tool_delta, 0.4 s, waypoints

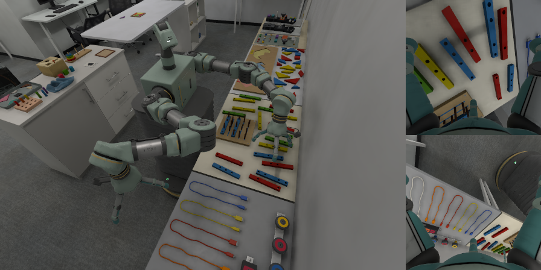R -275 641 292, 0 100 0, 36 0 93, 142, tips 0 -108 127, 96 55 129, -96 55 129. L 293 747 546, -8 93 -35, -22 -36 -91, 142, tips 0 101 134, 88 -50 134, -88 -50 134. Base. Camera 838, -4 75 66, 100 5 0

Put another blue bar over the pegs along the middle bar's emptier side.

R500500500t500499499i500500500m500500500 L500508520500500500500t500500500i500500500m500500500 B500500500
